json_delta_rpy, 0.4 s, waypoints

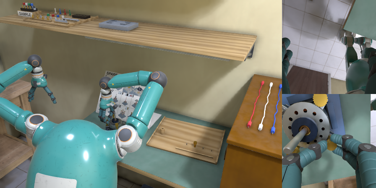R 367 -25 979, -3 2 -100, -89 46 4, 4, tips 0 -10 144, 12 10 145, -12 13 146. L 319 341 1095, 0 0 -100, 0 -100 0, 126, tips 0 75 145, 12 -74 147, -12 -74 147. Camera -834 -500 1815, 86 20 -46, 22 -98 0

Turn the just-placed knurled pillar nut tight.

{"right": {"position": {"x": 0.6, "y": 2.0, "z": -0.5}, "rotation": {"roll": 0.0, "pitch": -0.1, "yaw": 0.0}, "grip": 0.00, "thumb": {"thumb_x": 0.0, "thumb_y": 12.0, "thumb_z": -6.0}, "index": {"index_x": 0.0, "index_y": -8.5, "index_z": -3.5}, "middle": {"middle_x": 0.0, "middle_y": -10.5, "middle_z": -4.5}}, "left": {"position": {"x": 0.3, "y": 0.4, "z": -0.2}}}
